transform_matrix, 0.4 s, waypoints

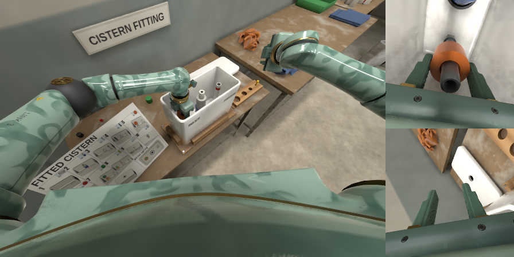R 592 -342 372, 81 -15 -56, -56 10 -83, 41. L 464 14 175, 0 0 -100, -82 -57 0, 57. Base. Camera 107 -5 694, 47 -4 -88, -8 -100 0
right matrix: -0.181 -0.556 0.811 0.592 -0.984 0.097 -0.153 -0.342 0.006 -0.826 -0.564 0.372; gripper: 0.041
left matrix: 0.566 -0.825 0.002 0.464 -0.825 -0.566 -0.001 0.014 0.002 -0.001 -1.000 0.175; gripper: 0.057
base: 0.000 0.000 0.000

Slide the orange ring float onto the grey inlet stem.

right matrix: -0.181 -0.556 0.811 0.594 -0.984 0.097 -0.153 -0.342 0.007 -0.825 -0.565 0.372
left matrix: 0.572 -0.821 0.003 0.464 -0.821 -0.572 -0.001 0.014 0.002 -0.002 -1.000 0.173; gripper: 0.068
base: 0.000 0.000 -0.001
